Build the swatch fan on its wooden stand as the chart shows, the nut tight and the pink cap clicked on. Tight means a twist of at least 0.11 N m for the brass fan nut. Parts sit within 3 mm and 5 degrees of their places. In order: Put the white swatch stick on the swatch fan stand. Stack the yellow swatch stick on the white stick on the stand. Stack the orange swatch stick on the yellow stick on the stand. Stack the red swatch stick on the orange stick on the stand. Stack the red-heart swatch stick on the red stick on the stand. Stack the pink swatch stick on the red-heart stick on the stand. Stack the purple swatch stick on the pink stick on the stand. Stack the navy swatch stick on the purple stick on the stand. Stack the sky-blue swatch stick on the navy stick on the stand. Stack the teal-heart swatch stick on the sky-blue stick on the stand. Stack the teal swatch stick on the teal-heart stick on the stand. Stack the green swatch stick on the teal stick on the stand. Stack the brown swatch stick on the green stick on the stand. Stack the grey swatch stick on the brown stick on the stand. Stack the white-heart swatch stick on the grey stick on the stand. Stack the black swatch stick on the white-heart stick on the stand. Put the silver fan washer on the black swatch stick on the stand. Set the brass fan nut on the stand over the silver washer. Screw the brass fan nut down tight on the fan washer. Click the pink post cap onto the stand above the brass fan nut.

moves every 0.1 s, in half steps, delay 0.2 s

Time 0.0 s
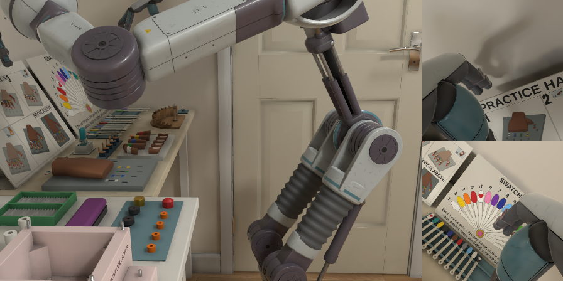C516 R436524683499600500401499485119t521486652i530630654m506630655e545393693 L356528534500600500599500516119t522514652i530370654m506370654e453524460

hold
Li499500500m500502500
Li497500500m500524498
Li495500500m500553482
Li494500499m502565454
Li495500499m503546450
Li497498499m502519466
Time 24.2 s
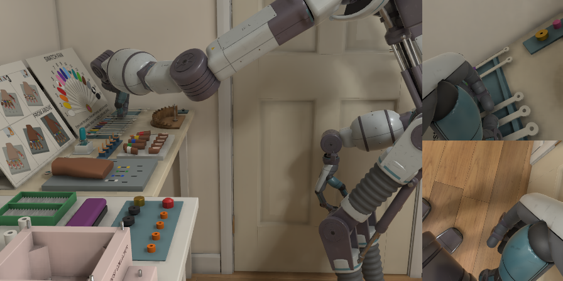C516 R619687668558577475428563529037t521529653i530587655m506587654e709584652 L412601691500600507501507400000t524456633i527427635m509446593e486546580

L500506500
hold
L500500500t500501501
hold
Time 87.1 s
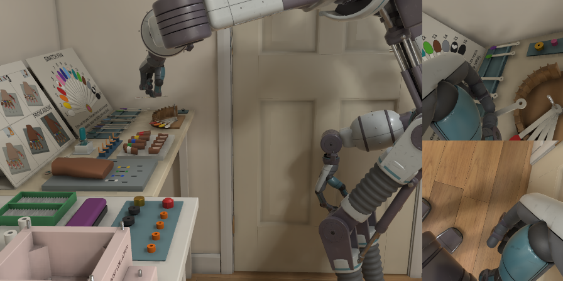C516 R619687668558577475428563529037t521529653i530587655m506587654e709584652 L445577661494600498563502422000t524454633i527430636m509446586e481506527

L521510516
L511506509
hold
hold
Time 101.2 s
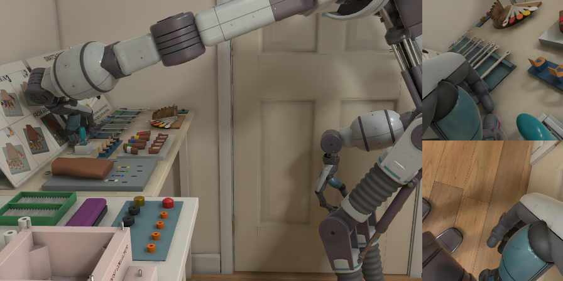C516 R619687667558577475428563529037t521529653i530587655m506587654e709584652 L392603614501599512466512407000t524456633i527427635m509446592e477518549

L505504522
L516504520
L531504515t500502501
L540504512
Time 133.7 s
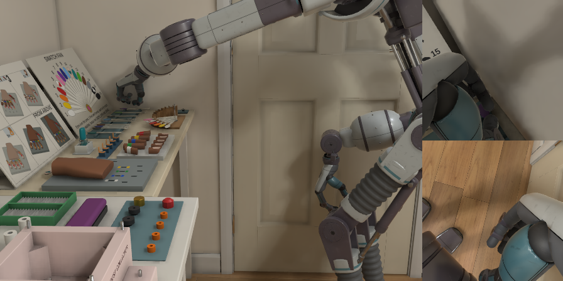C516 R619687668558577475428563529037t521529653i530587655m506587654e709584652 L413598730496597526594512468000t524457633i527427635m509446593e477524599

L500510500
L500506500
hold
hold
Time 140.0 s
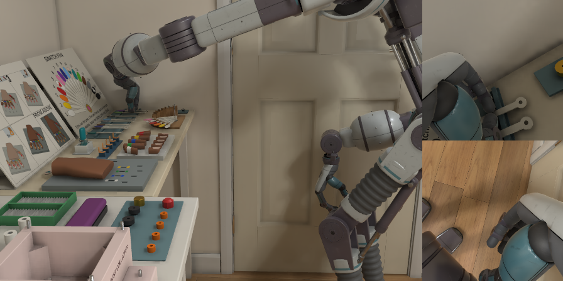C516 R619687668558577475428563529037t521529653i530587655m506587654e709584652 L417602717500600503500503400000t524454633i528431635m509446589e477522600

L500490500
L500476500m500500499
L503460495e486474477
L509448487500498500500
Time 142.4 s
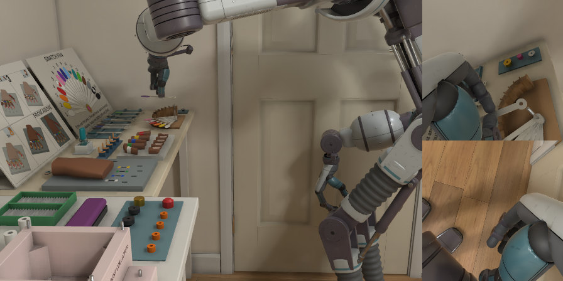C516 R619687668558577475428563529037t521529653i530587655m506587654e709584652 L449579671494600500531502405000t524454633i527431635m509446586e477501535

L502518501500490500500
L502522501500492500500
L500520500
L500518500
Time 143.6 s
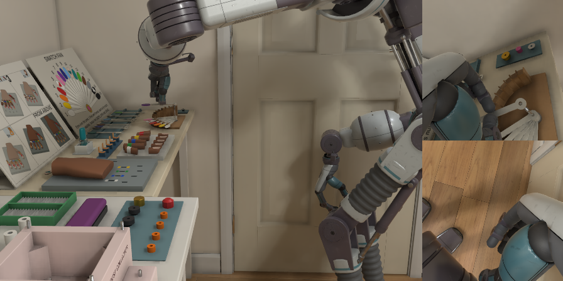C516 R619687668558577475428563529037t521529653i530587655m506587654e709584652 L449586671494600499536502407000t524454633i527431635m509446586e477505536

L501502498
L502502501
L503502502
L501502503e498494503
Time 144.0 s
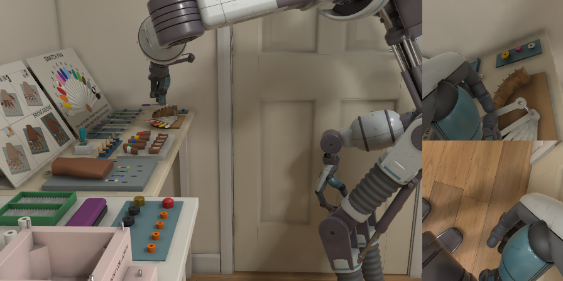C516 R619687668558577475428563529037t521529653i530587655m506587654e709584652 L449586671494600499536502407000t524454633i527431635m509446586e477505536

L499502502
L497504501
L500506500
hold
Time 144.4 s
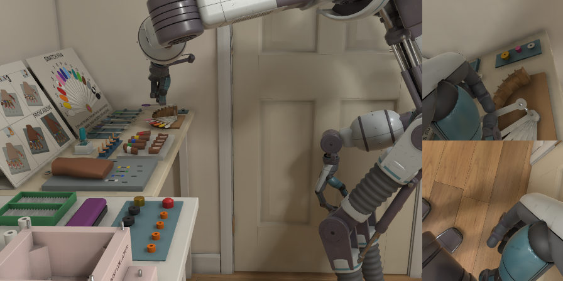C516 R619687668558577475428563529037t521529653i530587655m506587654e709584652 L449587671494600500536502407000t524454633i527431635m509446586e477505536

hold
hold
L501504498501498510500
L502512497502498516500
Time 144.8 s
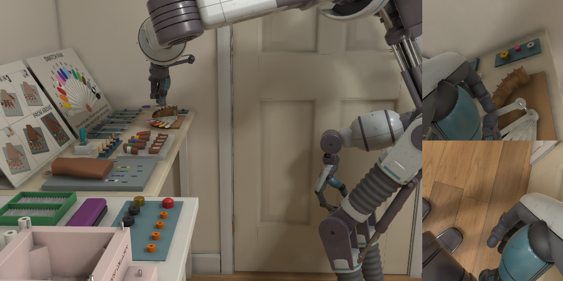C516 R619687668558577475428563529037t521529653i530587655m506587654e709584652 L449587671494600500536502407000t524454633i527431635m509446586e477505537

L502530497502498511500
L500542500
L500534500
hold
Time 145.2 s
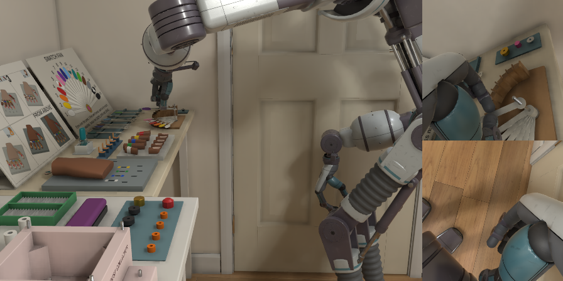C516 R619687667558577475428563529037t521529653i530587655m506587654e709584652 L449592671487599500537505407000t524454633i527431635m509446586e478507536

hold
hold
L500510500498500506500
L502518501500500512500
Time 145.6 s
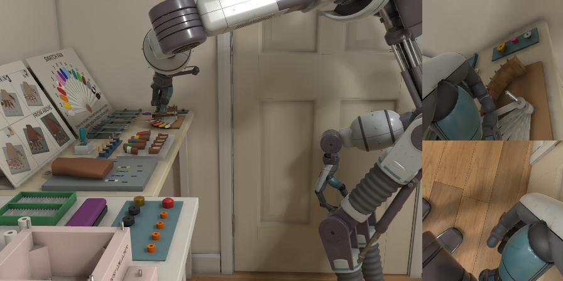C516 R619687668558577475428563529037t521529653i530587655m506587654e709584652 L449594671487599500537505407000t524454633i527431635m509446586e478510536

L502514501
L500506500
hold
hold
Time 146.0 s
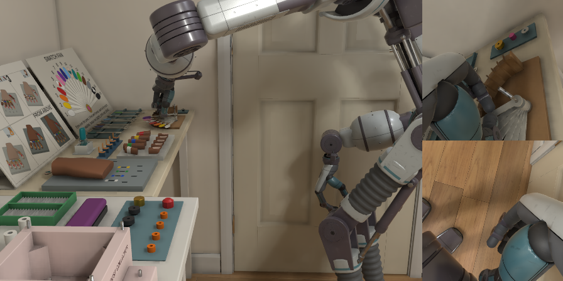C516 R619687668558577475428563529037t521529653i530587655m506587654e709584652 L449597671482598500537507407000t524454633i527431635m509446586e479512536

hold
hold
Lt500498499i500501500
Lt500499500
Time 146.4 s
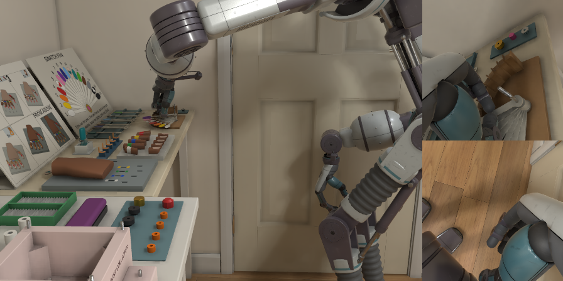C516 R619687668558577475428563529037t521529653i530587655m506587654e709584652 L449597671482598500537507407000t524454633i527431635m509446586e479512536

Lt500501500i500499500
hold
Lt500502500i500499500
Lt500502500i500498500
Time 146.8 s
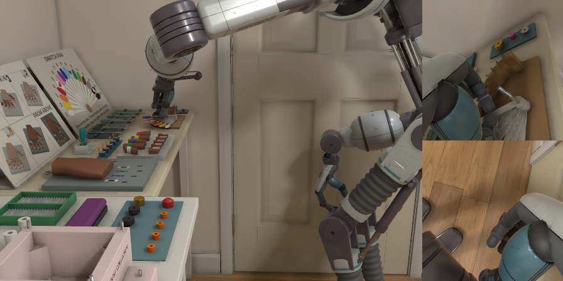C516 R619687668558577475428563529037t521529653i530587655m506587654e709584652 L449597671482598500537507407000t524454633i527430636m509446586e479512536

Lt500502500i500498500
hold
L500498500t500501500
L500484500
L500468500i499499500m500500502
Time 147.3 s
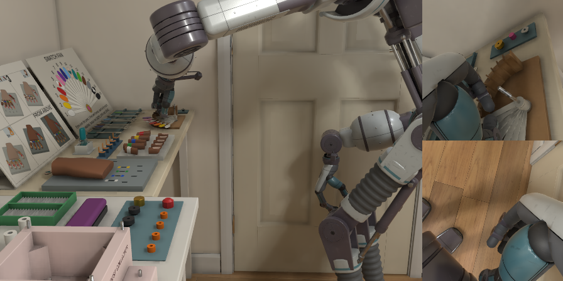C516 R619687668558577475428563529037t521529653i530587655m506587654e709584652 L449597671482598500537507407000t524456633i527428636m509446586e479512536

L498448499500502500500m500500504e494470494
L492438497498504499500i500499500m500500505e494460491
L467436488499510494500m500500503e495452485
L440446475499518490500m500500503
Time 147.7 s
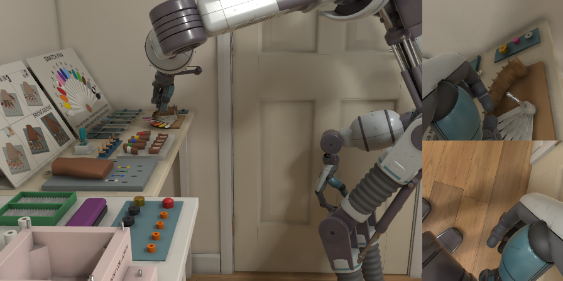C516 R619687667558577475428563529037t521529653i530587655m506587654e709584652 L449591671482598500536507407000t524457633i527427636m509446588e478509535

L421468468500524488500
L414486468502526487500
L409500464500526486500
L405506467499526487500
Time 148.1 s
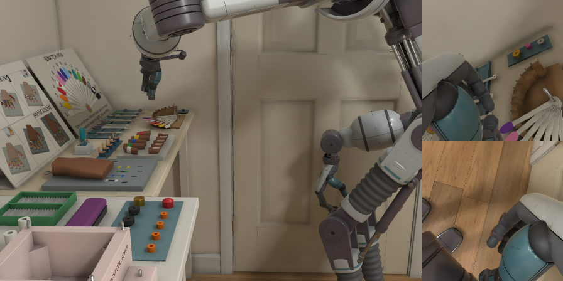C516 R619687668558577475428563529037t521529653i530587655m506587654e709584652 L438579667487599502525505403000t524457633i527427636m509446592e478499532

L411520468500524488500
L420538472499520490500
L437554476500514493500
L461562487e494528534
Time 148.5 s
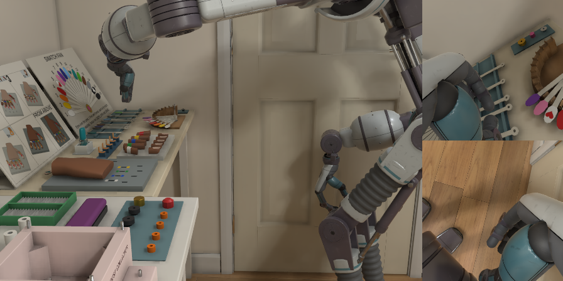C516 R619687668558577475428563529037t521529653i530587655m506587654e709584652 L419581659497600503507504400000t524457633i527427636m509446592e476501537

L479556491e497520522
L487540494499500502500
L492526497
L498516499
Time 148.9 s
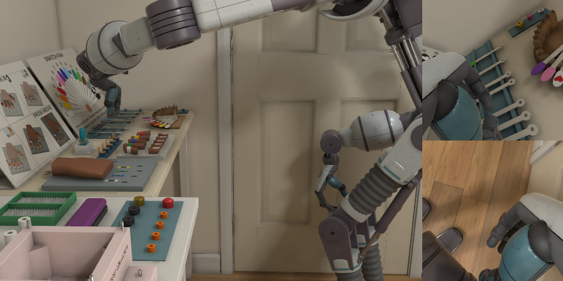C516 R619687668558577475428563529037t521529653i530587655m506587654e709584652 L409593655501600504501504400000t524457633i527427636m509446592e475509544

L500504500499500502500
hold
hold
L497506501
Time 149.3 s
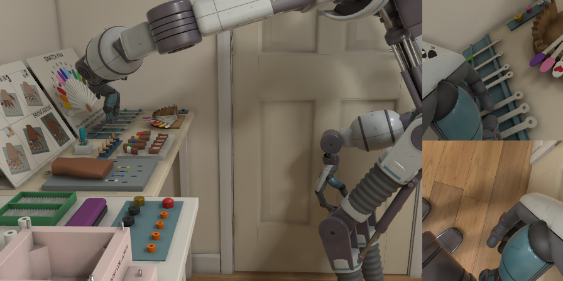C516 R619687668558577475428563529037t521529653i530587655m506587654e709584652 L409597655500600503501503400000t524457633i527427636m509446592e475511546

L497514501500498500500
L499518502
L500516500
L500514500
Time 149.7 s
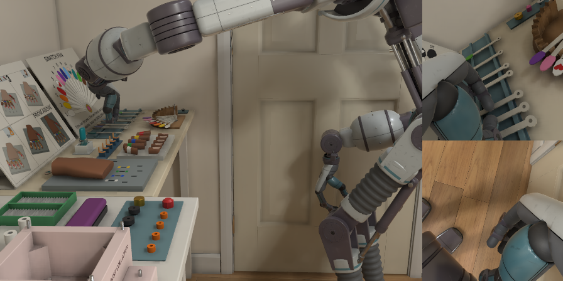C516 R619687668558577475428563529037t521529653i530587655m506587654e709584652 L408598655500600503501503400000t524457633i527427636m509446592e475511546

L500510500
L500506500
L500504500
hold
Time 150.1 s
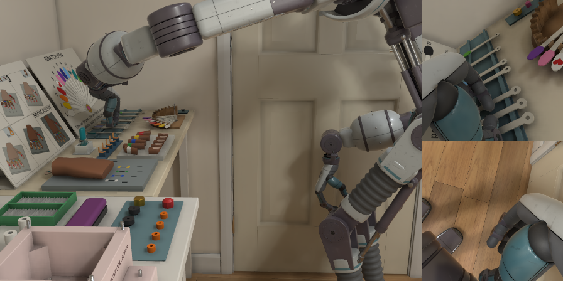C516 R619687668558577475428563529037t521529653i530587655m506587654e709584652 L408601655500600503501503400000t524457633i527427635m509446592e476513547

hold
hold
Lt500499500i499500500
Lt500495500i500504500
hold
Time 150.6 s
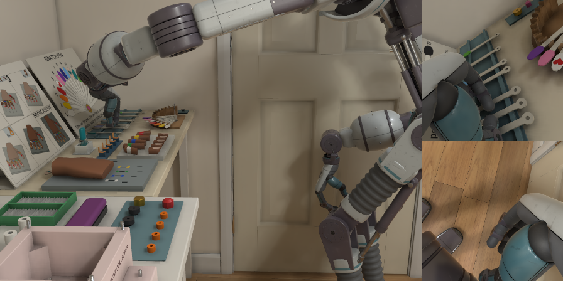C516 R619687667558577475428563529037t521529653i530587655m506587654e709584652 L408601655500600503501503400000t524457633i527427635m509446592e476513547

Lt500496500i500504501
Lt500500499i500501500
Lt500499498i500501499m500500498
Lm500500496
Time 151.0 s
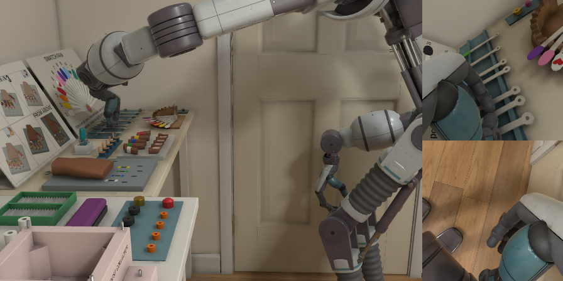C516 R619687668558577475428563529037t521529653i530587655m506587654e709584652 L408601655500600503501503400000t524454634i527430635m509446592e476513547

Lt501498499
Lm500500496
hold
Lm500500498
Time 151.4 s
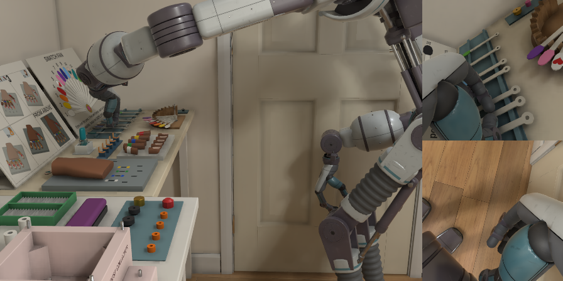C516 R619687668558577475428563529037t521529653i530587655m506587654e709584652 L408601655500600503501503400000t524454633i527430635m509446589e476513547

hold
L500492500
L500480500
L503462502i500501500m500500499
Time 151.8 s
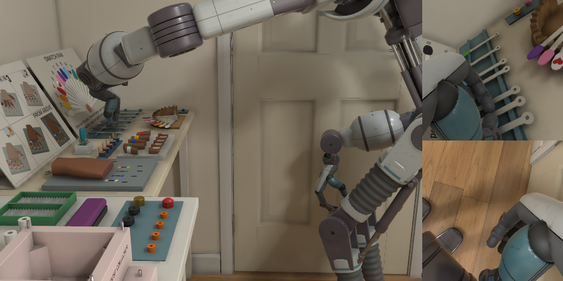C516 R619687668558577475428563529037t521529653i530587655m506587654e709584652 L408601655500600503501503400000t524454633i527430635m509446586e476513547

L511450505e496470483
L517446506t500499501i500501501m500500507
L513466506t499497501i500504501
L503490502500500500500t499496501
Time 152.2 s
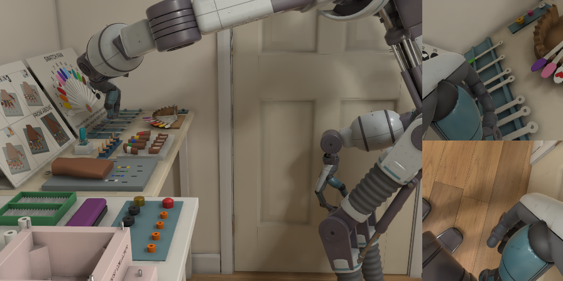C516 R619687667558577475428563529037t521529653i530587655m506587654e709584652 L410593656500600503501503400000t525453632i527431635m509446586e475509545

L500504500t500499500i500501500
Lt501498498i501503498m500500498
Lt501498498m500500496
Lm500500497
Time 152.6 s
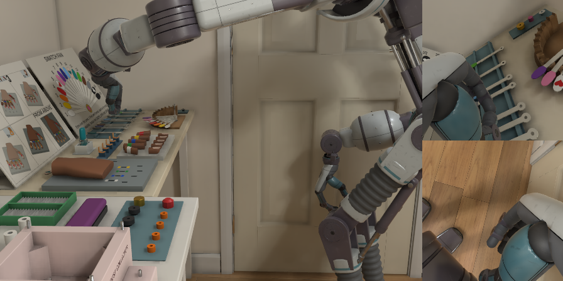C516 R619687668558577475428563529037t521529653i530587655m506587654e709584652 L411590656500600503502503400000t524451634i527433636m509446593e475507543

Lt500500499i500500499
Lt500504500i499495500m500500502
Lt500506500i499493500m499500504
Li499494501
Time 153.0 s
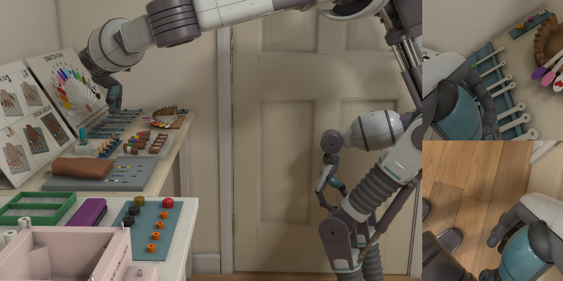C516 R619687668558577475428563529037t521529653i530587655m506587654e709584652 L411590656500600503502503400000t524451632i528434635m509446589e475507543

hold
L500502500
L497510498i500499500
L495520497
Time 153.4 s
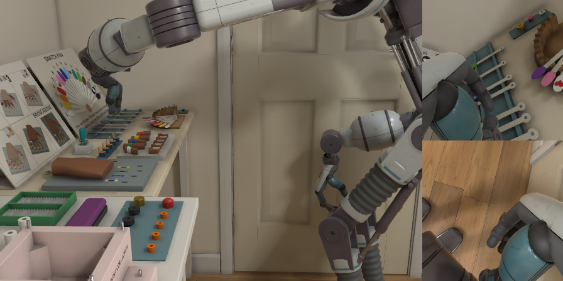C516 R619687668558577475428563529037t521529653i530587655m506587654e709584652 L411590656500600503502503400000t524457633i527427636m508446593e475507543

L492528497t500501501
L491532496
L491530496
L493524496
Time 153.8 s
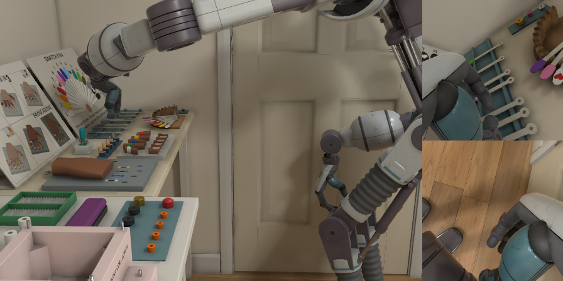C516 R619687667558577475428563529037t521529653i530587655m506587654e709584652 L409595656500600503501503400001t524457633i527426636m508446593e475509544

hold
hold
L500500500
hold
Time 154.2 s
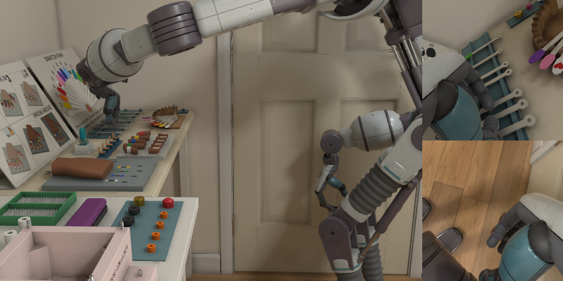C516 R619687668558577475428563529037t521529653i530587655m506587654e709584652 L408599655500600503501503400001t524458634i527426636m508446593e476512546

hold
L500500500500498500500
L500502500
L500508500500498500500
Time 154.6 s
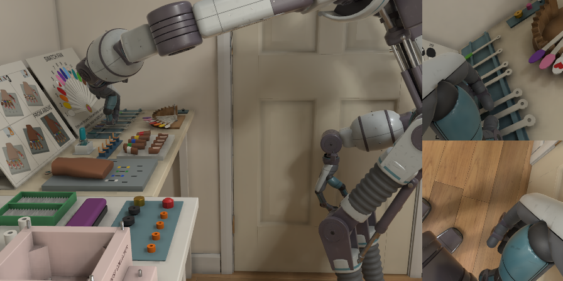C516 R619687668558577475428563529037t521529653i530587655m506587654e709584652 L408599655500600503502503400001t524458634i527426636m508446593e476512546

L500514500
L500514500
L499510502
L499506502
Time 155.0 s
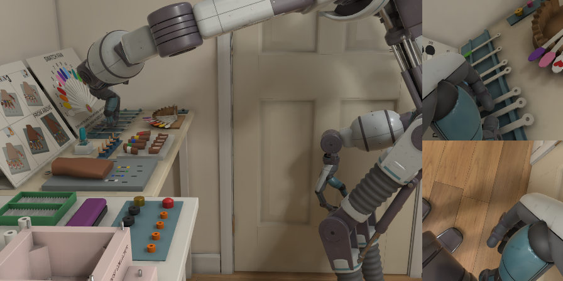C516 R619687668558577475428563529037t521529653i530587655m506587654e709584652 L408601655500600503503503400001t524458634i527426636m508446593e476513546

L500506500
hold
Lt500499500
Li499499501
hold
Lt500498500i500501501
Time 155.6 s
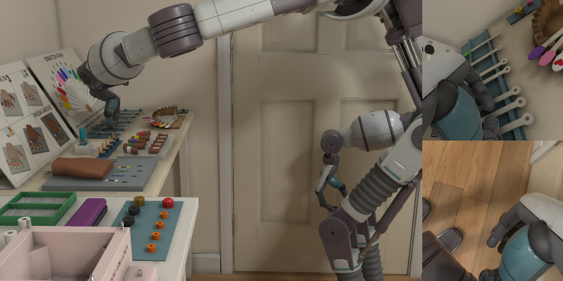C516 R619687667558577475428563529037t521529653i530587655m506587654e709584652 L408601655500600503503503400001t524457633i527427635m508446593e476513546

Lt500495500i500504501
hold
Lt500496500i501504501
Lt500500499i500501499
